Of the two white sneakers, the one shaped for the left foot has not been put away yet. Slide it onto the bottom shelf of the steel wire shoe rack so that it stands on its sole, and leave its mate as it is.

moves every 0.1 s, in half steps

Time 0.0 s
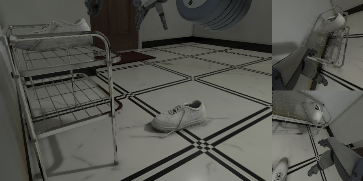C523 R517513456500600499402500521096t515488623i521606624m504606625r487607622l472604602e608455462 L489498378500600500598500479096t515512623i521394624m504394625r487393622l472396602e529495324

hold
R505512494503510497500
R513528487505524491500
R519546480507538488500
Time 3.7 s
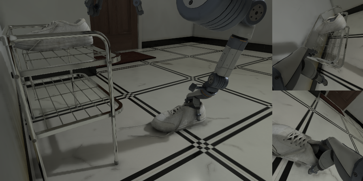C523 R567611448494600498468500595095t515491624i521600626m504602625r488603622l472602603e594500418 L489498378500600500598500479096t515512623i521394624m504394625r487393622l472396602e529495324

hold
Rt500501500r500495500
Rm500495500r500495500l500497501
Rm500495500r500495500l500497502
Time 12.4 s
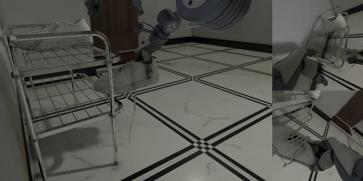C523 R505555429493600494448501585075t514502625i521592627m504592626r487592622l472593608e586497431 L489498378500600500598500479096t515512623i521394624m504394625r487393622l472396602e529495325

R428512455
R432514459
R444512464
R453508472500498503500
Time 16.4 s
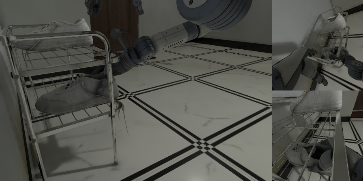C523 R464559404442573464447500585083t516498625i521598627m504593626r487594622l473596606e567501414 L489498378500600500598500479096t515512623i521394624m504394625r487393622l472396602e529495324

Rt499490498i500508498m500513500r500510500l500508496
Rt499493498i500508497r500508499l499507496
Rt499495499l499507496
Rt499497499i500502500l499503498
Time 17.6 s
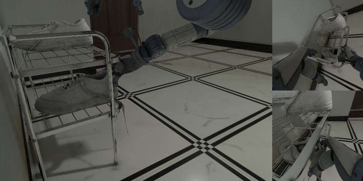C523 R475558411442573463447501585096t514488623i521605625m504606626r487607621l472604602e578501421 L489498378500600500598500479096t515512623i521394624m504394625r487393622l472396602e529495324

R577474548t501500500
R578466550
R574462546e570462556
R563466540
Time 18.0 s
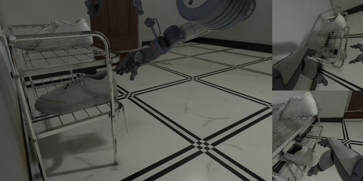C523 R491551421442573463447501585096t515488623i521605625m504606626r487607621l472604602e595495433 L489498378500600500598500479096t515512623i521394624m504394625r487393622l472396602e529495324

R545474530
R526486516
R509494508
hold
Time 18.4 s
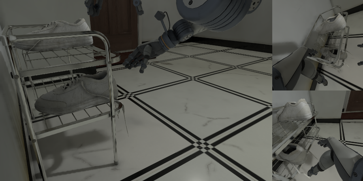C523 R498547425442573463447501585096t515488623i521605625m504606626r487607621l472604602e601490437 L489498378500600500598500479096t515512623i521394624m504394625r487393622l472396602e529495324

R500500500
hold
hold
hold
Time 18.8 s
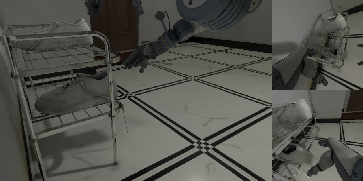C523 R498547425442573463447501585096t515488623i521605625m504606626r487607621l472604602e601490437 L489498378500600500598500479096t515512623i521394624m504394625r487393622l472396602e529495324

hold
hold
hold
hold
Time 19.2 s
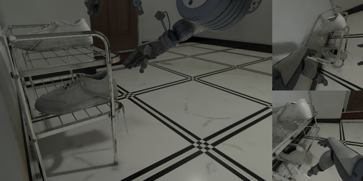C523 R498547425442573463447501585096t515488623i521605625m504606626r487607621l472604602e601490437 L489498378500600500598500479096t515512623i521394624m504394625r487393622l472396602e529495324

hold
hold
hold
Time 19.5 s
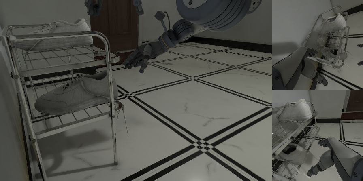C523 R498547425442573463447501585096t515488623i521605625m504606626r487607621l472604602e601490437 L489498378500600500598500479096t515512623i521394624m504394625r487393622l472396602e529495324

hold
hold
hold
hold
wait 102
done
